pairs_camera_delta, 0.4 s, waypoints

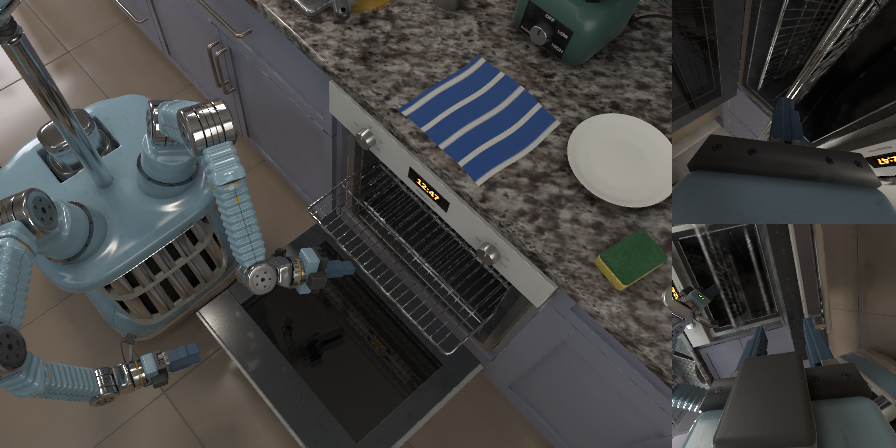R -351 320 1509, 90 -28 35, -17 51 84, 53. L 27 100 1390, 87 -3 49, 26 -83 -50, 0. Camera 1851, 0 -45 -89

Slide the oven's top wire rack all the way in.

R: position x=+22 y=+39 z=+86 rotation rx=+8.8 ry=+13.8 rz=-3.2 grip=-4 | L: position x=+66 y=-51 z=+26
